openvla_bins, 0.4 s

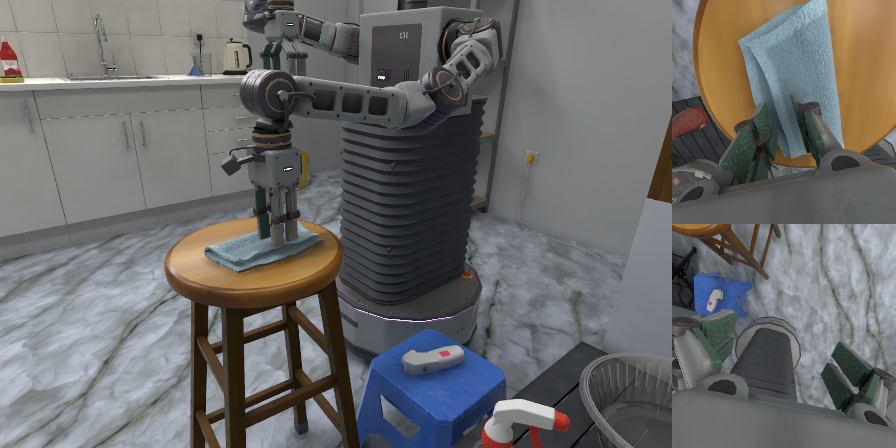R -135 -381 1076, 0 93 38, -60 -30 74, 112. L -104 10 743, 0 93 37, -67 -27 69, 30. Camera 1052, 1 -93 -38

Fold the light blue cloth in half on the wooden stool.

128 128 128 128 128 128 255 128 142 134 127 129 126 68
